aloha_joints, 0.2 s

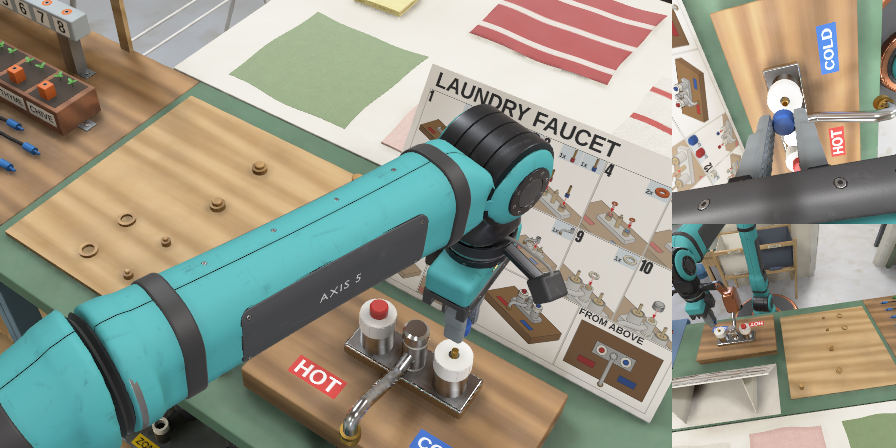R joints 23 -8 102 0 86 -106, 528 -203 178, 0 0 -100, -99 13 0, 21. Camera 4 -327 873, 61 32 -72, 47 -88 0
[0.409, -0.147, 1.784, -0.001, 1.504, -1.850, 0.19]

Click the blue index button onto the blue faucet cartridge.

[0.408, -0.149, 1.820, -0.001, 1.470, -1.850, 0.09]
